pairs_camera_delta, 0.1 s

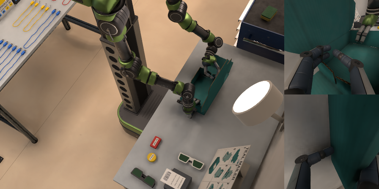R 325 98 2005, 44 22 87, 40 -91 3, 8, tips 0 -3 128, 12 23 130, -12 22 131. L 444 -108 2019, 20 90 -40, -92 31 24, 4, tips 0 11 145, 12 -10 146, -12 -12 147. Base. Camera 1832, -12 -49 -86

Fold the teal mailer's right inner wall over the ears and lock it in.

R: position x=+3 y=+4 z=+8 rotation rx=+1.4 ry=+0.9 rz=-1.3 grip=-8 thumb thumb_x=+0 thumb_y=+8 thumb_z=-5 index index_x=+0 index_y=-4 index_z=-1 middle middle_x=+0 middle_y=-1 middle_z=-1 | L: position x=-2 y=+2 z=+4 rotation rx=-0.7 ry=-0.1 rz=+0.2 grip=-1 thumb thumb_x=+0 thumb_y=+1 thumb_z=+0 index index_x=+0 index_y=+0 index_z=+0 middle middle_x=+0 middle_y=+1 middle_z=+0 | base forward=+0 left=+0 turn_left=+0.0
